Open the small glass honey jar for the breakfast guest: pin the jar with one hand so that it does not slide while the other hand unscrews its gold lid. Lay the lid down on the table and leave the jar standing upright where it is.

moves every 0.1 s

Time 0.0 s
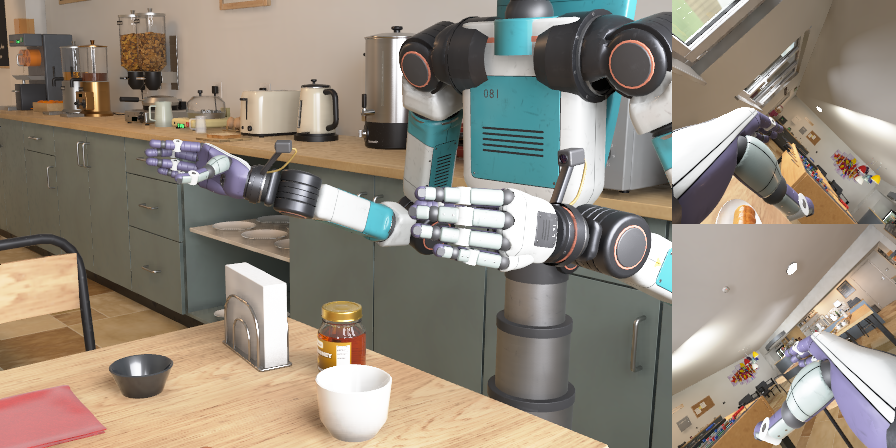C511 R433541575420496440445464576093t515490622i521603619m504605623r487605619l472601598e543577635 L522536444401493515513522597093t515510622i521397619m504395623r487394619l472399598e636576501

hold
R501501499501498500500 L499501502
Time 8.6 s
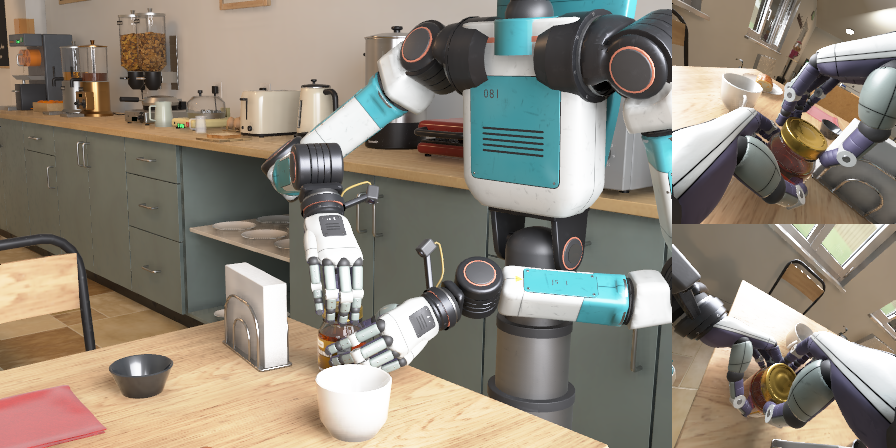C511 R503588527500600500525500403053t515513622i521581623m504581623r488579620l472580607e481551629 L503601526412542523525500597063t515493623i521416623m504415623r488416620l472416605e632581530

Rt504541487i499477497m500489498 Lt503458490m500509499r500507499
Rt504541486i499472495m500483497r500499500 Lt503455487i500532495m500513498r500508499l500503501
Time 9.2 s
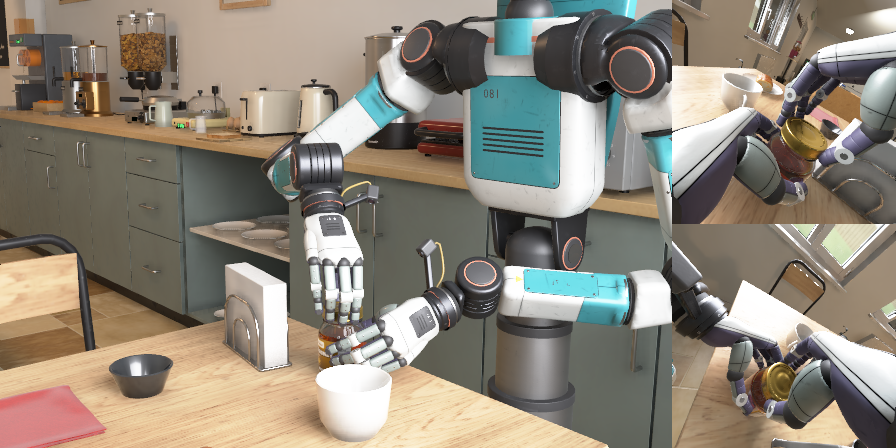C511 R503588527500600500525500403051t515515622i521580623m504581623r488574620l472575608e481550629 L503601526412542523525500597061t516493623i521417623m504416623r488418620l472421606e632581530

Lt501460489i500525497m500511498r500507499
R500500500500497500500t504540485i499473495 Lt501463491i500524498m500510499r500506499
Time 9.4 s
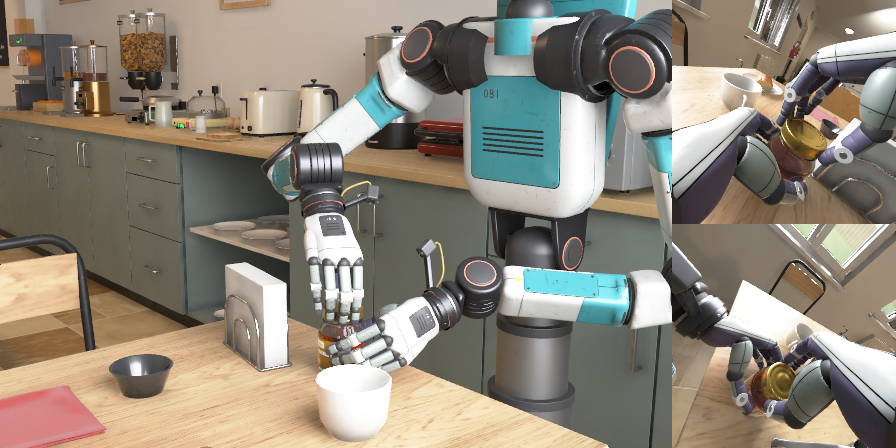C511 R503588527500600500526500403051t515515622i521580623m504581623r488574620l472575608e481550629 L503601526412542523525500597061t516492623i521416623m504415623r487417619l472421606e632581530

R500499500500493500500t503539486 Lt500466492i500523498
R500499500500488500500t503537487i499474496 Lt500467492i500523498m500509499
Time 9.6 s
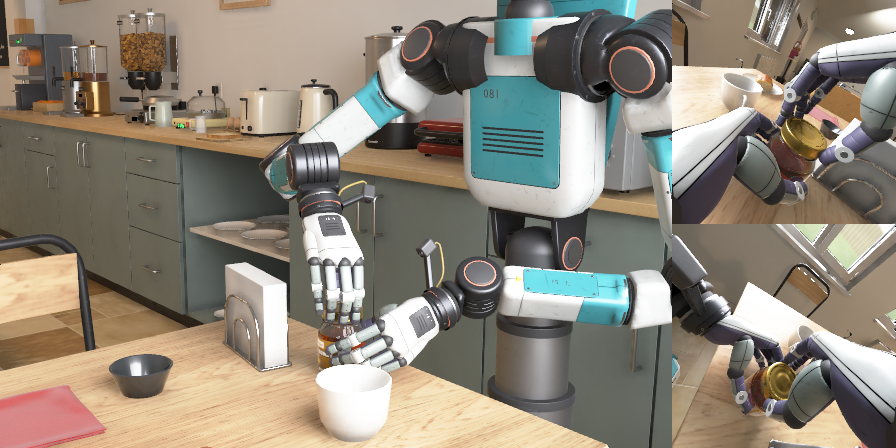C511 R503588527499600500532500405051t517515622i521581623m504580623r488573620l472575608e480550629 L503601526412542523525500597062t516492623i521416623m504415623r487417619l472421606e632581530

R500499500500483499500t501536487m501485497 Lt500468493i500525498
R501499501500477499500t499536488i499475496m501486497 Lt500469493i500524498
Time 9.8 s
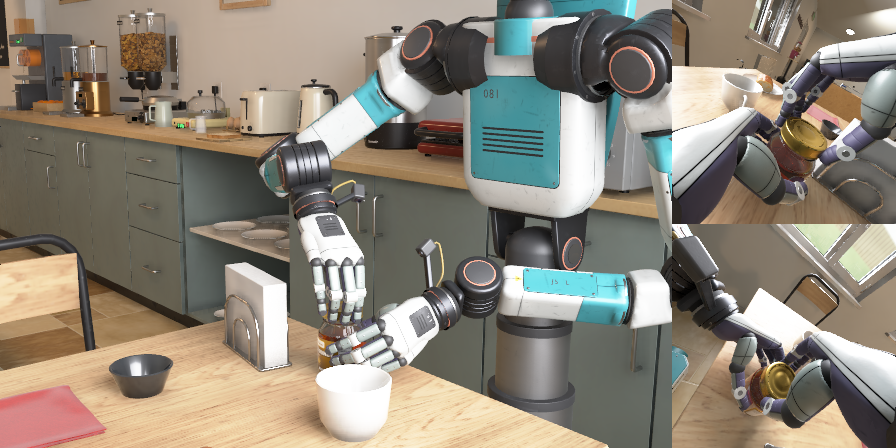C511 R503587527500600500545500411050t522515622i520581623m503579623r488573620l472575608e478548627 L503600526412542522524500597062t516493623i521416623m504415623r487417619l472421606e632581530

R501500501500471500500t495535488m501487497 Lt499469493
R501500501500464500500t492535488 Li500522498
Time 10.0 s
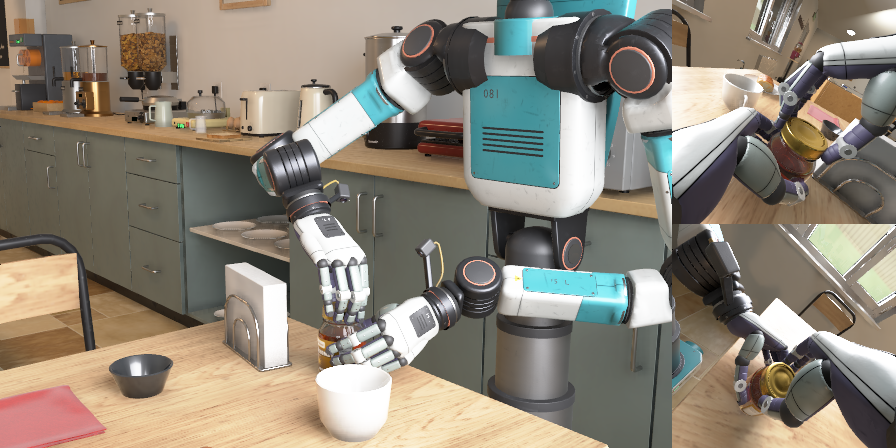C511 R503588527500600500564501424050t524515622i519581623m502579623r488573620l472575608e476547624 L503601526412542521524500597062t517493623i521417623m504416623r487418619l472421606e632581531

R500500501500458500500
R500500501500456500500t489535487i502474496m503488497 Lt498469493i500521498m501507499
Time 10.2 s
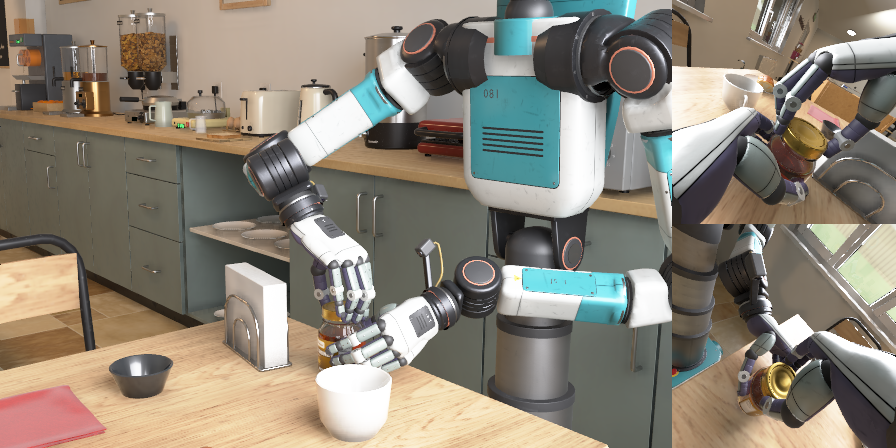C511 R503588527500600500585501448050t519515622i520581623m503580623r488573620l472575608e474547618 L503601526412542521524500597062t516493623i521417623m504416623r487418619l472421606e632581531

R499500501500456500500 Lt498470493i500520498r501505500
R499500500500457500500t495536487m502484497r500496499 Lt498471494i500521498
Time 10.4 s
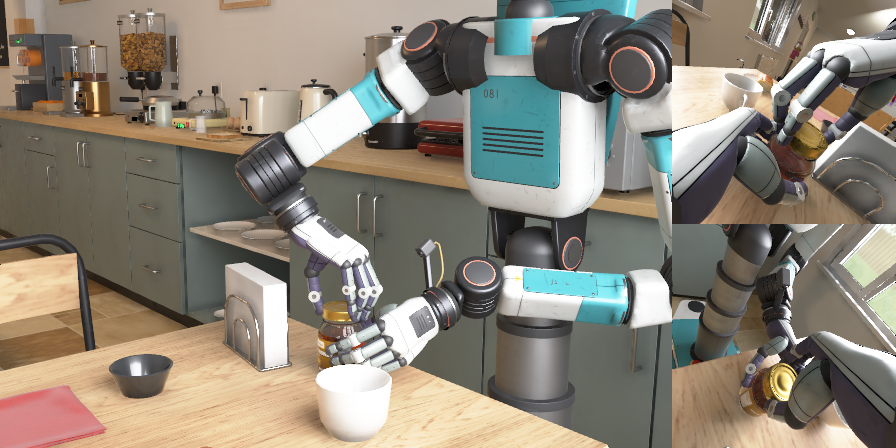C511 R503587528500600500598500479051t514516622i522581623m504582623r487575620l472575608e472546611 L503601526412542522525500597062t516493623i521417623m504416623r487417619l472421606e632581530

R499500499500457500500t499536487r500493498
R499500498500457500500 Lt497472494
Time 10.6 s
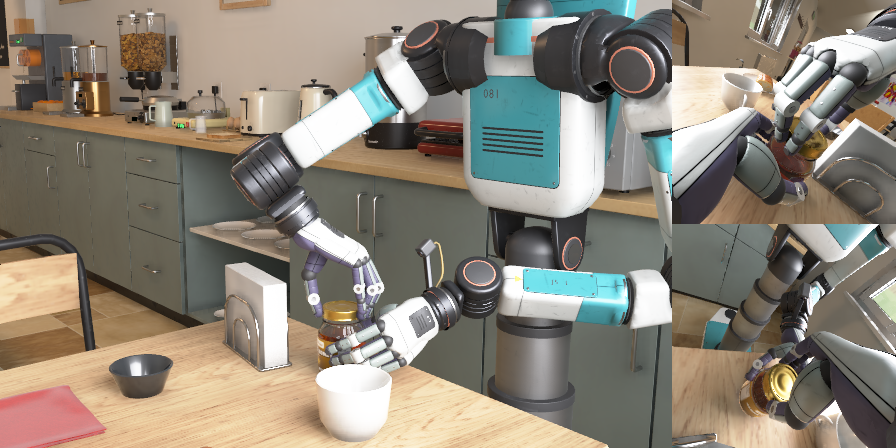C511 R502587528500600500599500512051t512515622i522580623m505582623r487574619l472575608e471546602 L503601526412542523525500597062t516493623i521417623m504415623r488417619l472421606e632581530

R500500498500457500500t501532490i498477497m500484497e494489460
R500500498500457500500t501531491i498478497r501495499e488474461
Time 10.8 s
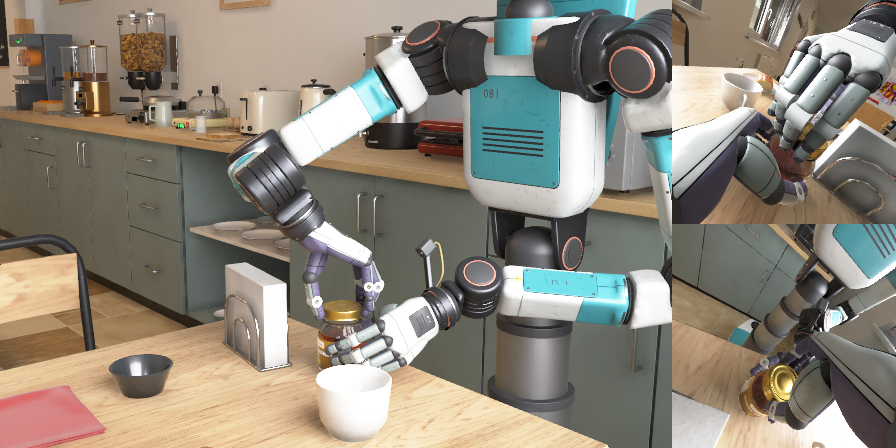C511 R502587527500600500590500543051t513515622i522580623m505582623r487573619l472575608e470544594 L503601526412542523525500597062t516493623i521416623m504415623r488417619l472421606e632581530

R500500498500457500500t501531490e486464461
R499500499500457500500m500485497e488461461
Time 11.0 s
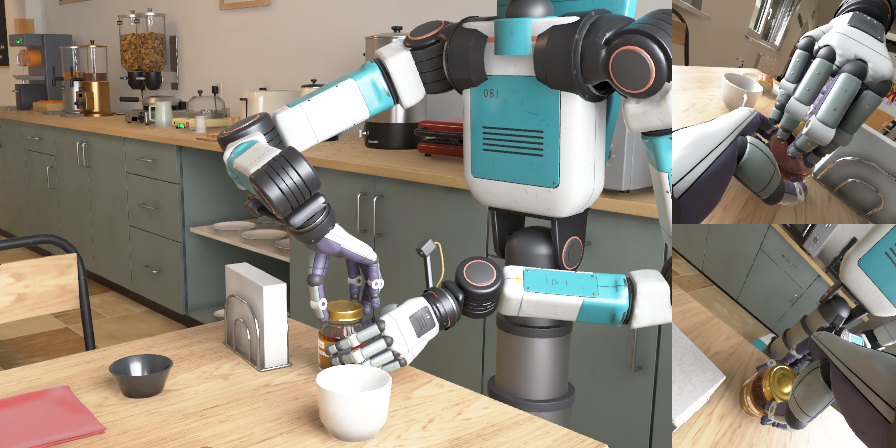C511 R502587527501600500571500570051t513515622i522580623m504581623r487573619l472575608e466536585 L503601526412542523525499597062t516493623i521416623m504415623r488417619l472421606e632581530

R500500499500458500500t502533490i499478497e492459462
R500500499500462501500t502535488i499476496m500484496e496460464
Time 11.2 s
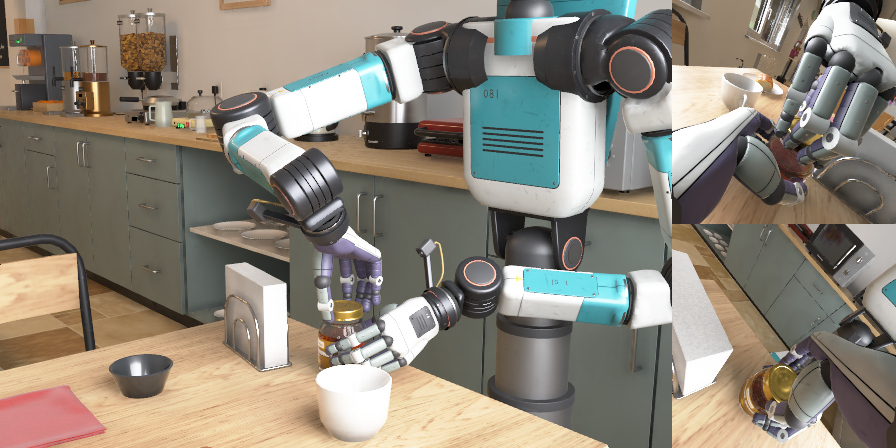C511 R502587527500600500546500589051t513515622i522580623m504581623r487573619l472575608e465527577 L503601526412542523525499597062t515493623i521416623m504415623r488417619l472421606e632581530

R500501499500466500500t503537487i499475496e499463469
R500501499500473500500e501470476
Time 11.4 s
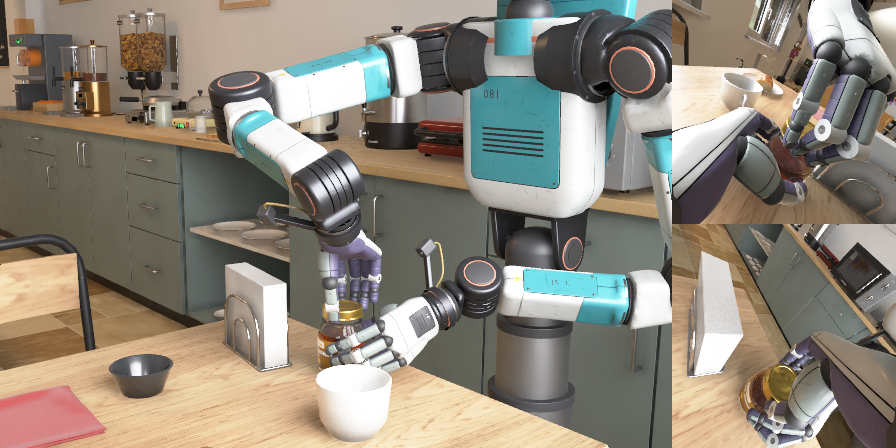C511 R502587527500600500523500597051t513515622i522580623m504581623r487573619l472575608e464519570 L503601526412542523525499597062t515493623i521416623m504415623r488417619l472421606e632581530

R500501500500481500500i498476496e502478483
R500501500500489500500
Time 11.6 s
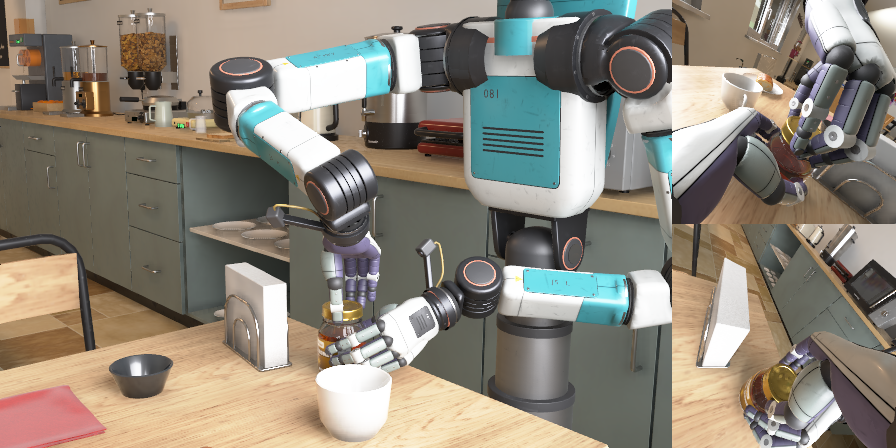C511 R502587527500600500511500599051t514515622i522580623m504581623r487573619l472575608e465513566 L503601526412542523525499597062t515493623i521416623m504415623r488417619l472421606e632581530

Rt503536488
hold
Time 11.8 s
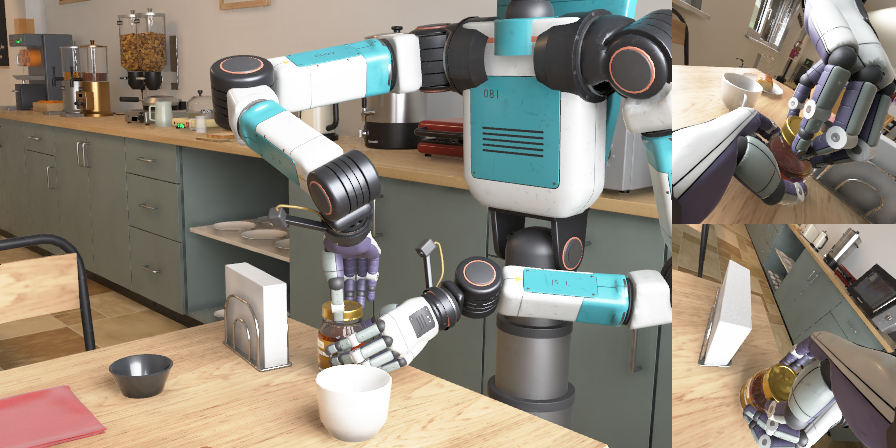C511 R502587527500600500509500600051t514515622i521580623m504581623r487573619l472575608e465513565 L503601526412542523525499597062t515493623i521416623m504415623r488417619l472421606e632581530

Lt497471493i500522498m500508499
Rt502531490i499479497m501487497
R500500500t501514497i499491499m500494499r500499500
R500499500t500499500i500501500m500501500r500501500
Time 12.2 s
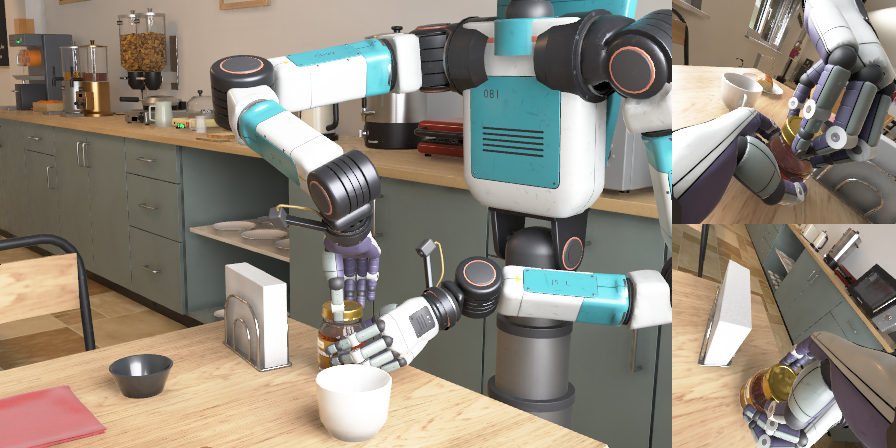C511 R502587527500600500509500600051t514515622i521580623m504581623r487573619l472575608e465513565 L503601526412542523525499597062t515493623i521416623m504415623r488417619l472421606e632581530

Rl500501500
Rt500499500r500501500l500502500
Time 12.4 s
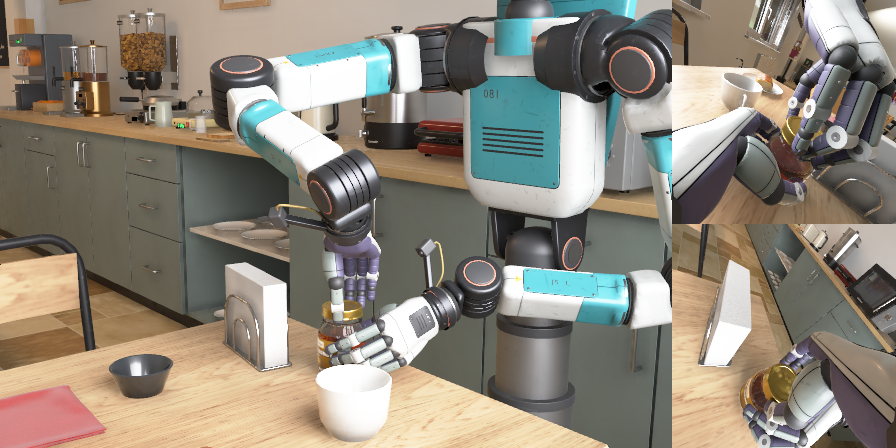C511 R502587527500600500510500600055t514513623i521582623m504583623r487574619l472575608e465513565 L503600526412542523525499597062t515493623i521416623m504415623r488417619l472421606e632581530

Rt500499500i500500501m500501500r500501500
Rt500498500i500501500m500502500r500502500l500503500
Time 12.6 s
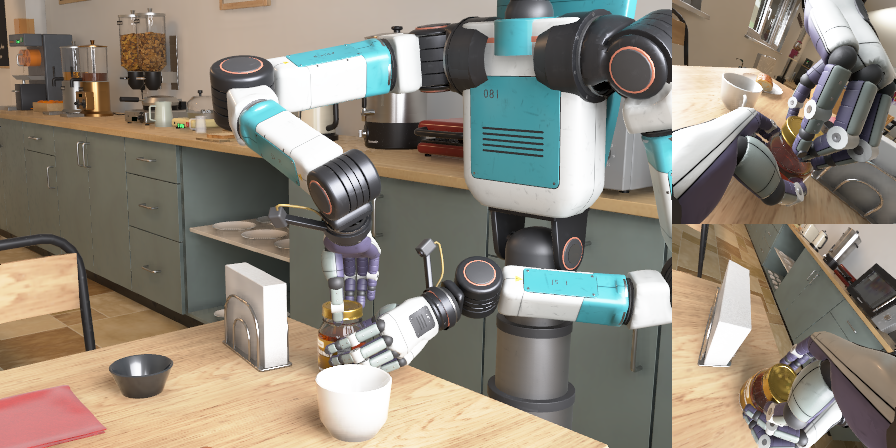C511 R502587527500600500510500600056t514512623i522583623m504583623r487575619l472576607e465513565 L503600526412542523525500597062t515493623i521416623m504415623r488417619l472421606e632581530

Rt500494499i500505500m500506500r500508500l500507499
Rt500492499i500509499m500508500r500513500l501509498
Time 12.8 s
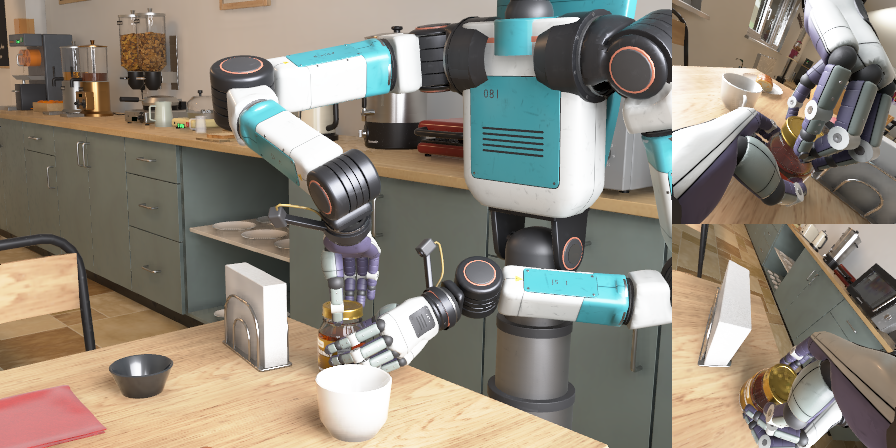C511 R502587527500600500510500600060t514510622i522585623m504585623r487577619l472579607e465513565 L503600526412542523525500597062t515492623i521416623m504415623r488417619l472421606e632581530

R500500500500506500500i500509499m500507500r501513500l501509498
R501499501500515500500t501497500i500505499l500508497
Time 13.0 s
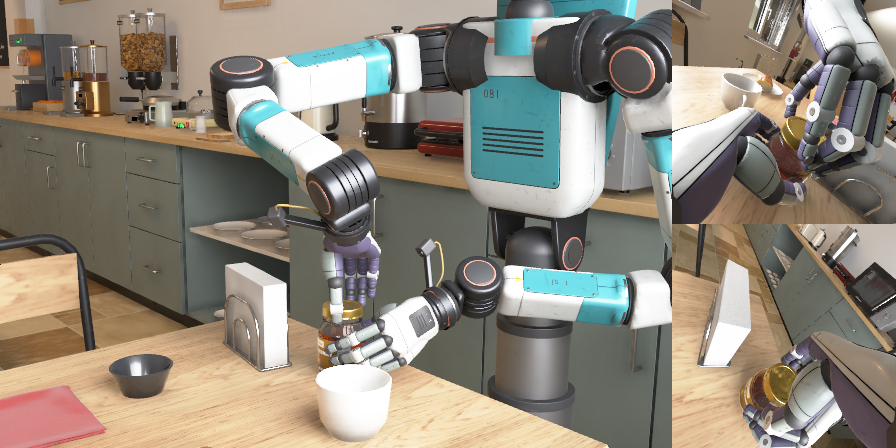C511 R502587527500600500513500599071t514505622i522591622m504591623r487586619l473585606e465513565 L503600526412542523525500597062t514492623i521416623m504415623r488417619l472421606e632581530

R500499501500526500500t501500500i499500500m501500500e495502514
R500500501500536500500i499498500m500498499r500501500 Lt499471493m500509499
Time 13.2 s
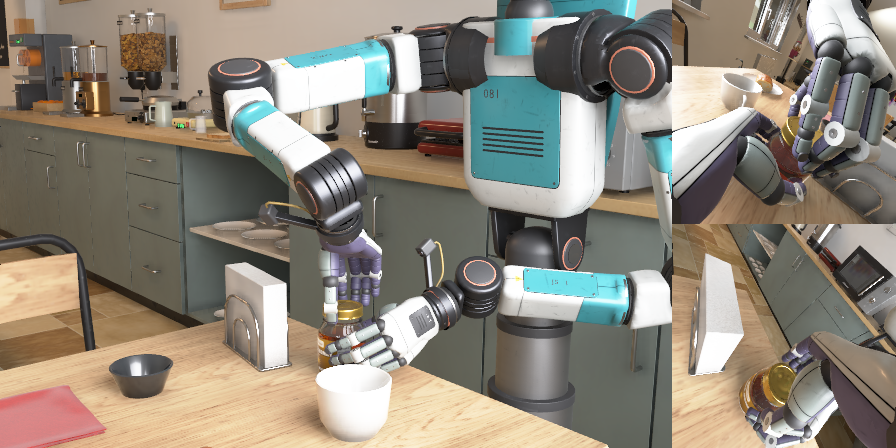C511 R502587527500600500532500595073t515504622i521592622m504592623r488590619l472589604e464514568 L503600526412542523525500597062t514492623i522416623m504415623r488417619l472421606e632581530

R501500502500543500500t500501500i500497500
R501500502499548500500i500498500m500499500e490503537
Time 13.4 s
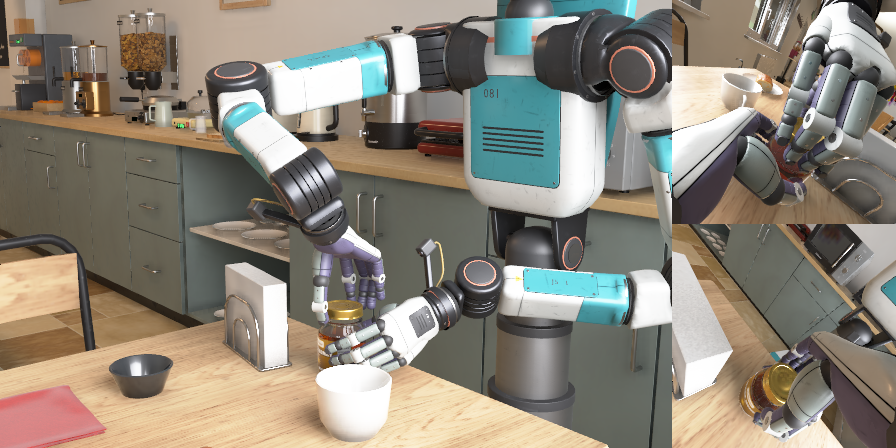C511 R502587527500600500561500579070t515505622i521590622m504590622r488590619l472590604e462515575 L503600526412542523525500597062t515492623i522416623m504415623r488417619l472421606e632581530

R501500501499550500500
R501499501500550500500
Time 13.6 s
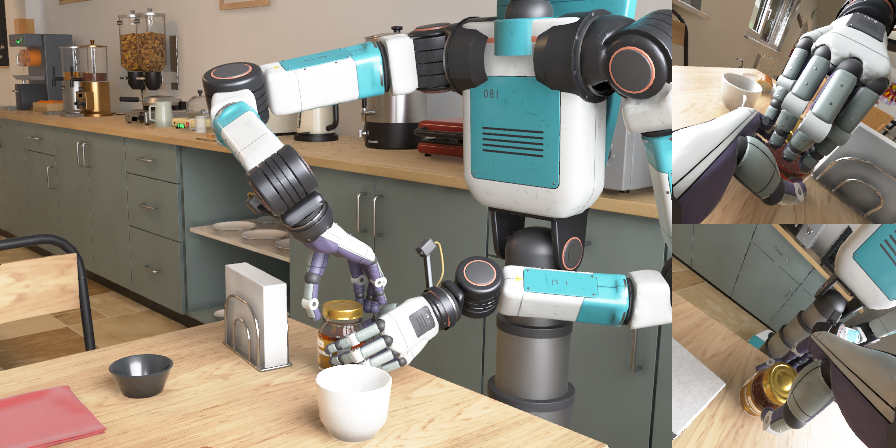C511 R502587527499600500586501550069t515505622i521589622m504590623r488590619l472590604e460516584 L503600526412542523525500597062t515492623i522416623m505415623r488417619l472421606e632581530

R502499501500550499500e495500547
R502500501499550499500
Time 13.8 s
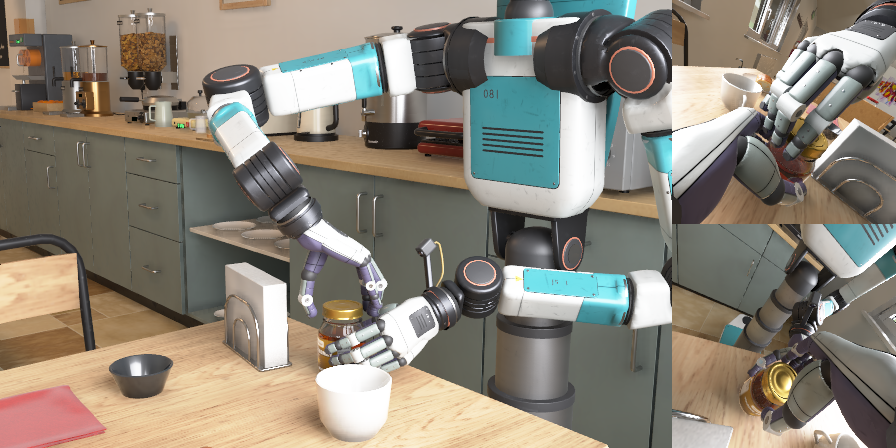C511 R502587527500600500599500514069t515505622i521589622m504590623r488590619l472590604e459516594 L503600526412542523525500597062t515492623i522416623m505415623r488417619l472421606e632581530

R501500501499550500500
R501500500500550500500e502494543
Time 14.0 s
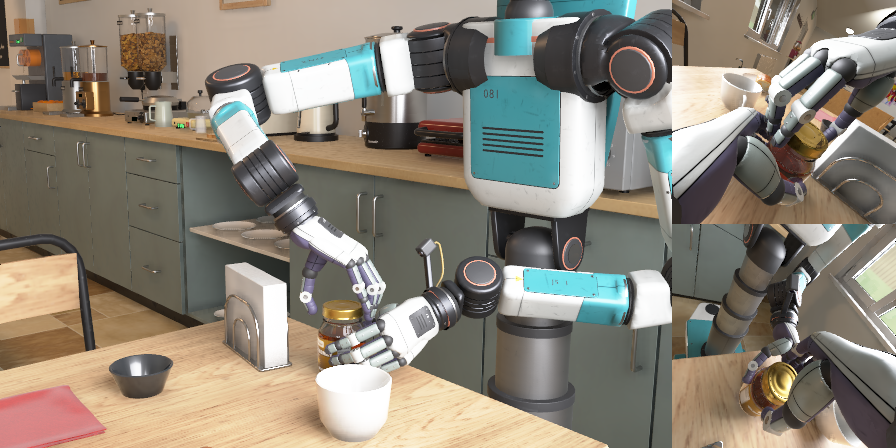C511 R502587527500600500597500475069t515505622i521589622m504590623r488590619l472590604e459516604 L503600526412542523525500597062t515492623i522416623m505415623r488417619l472421606e632581530

R502499500500546500500
R502499500499539500500 Lt500471493i499523498r500506500
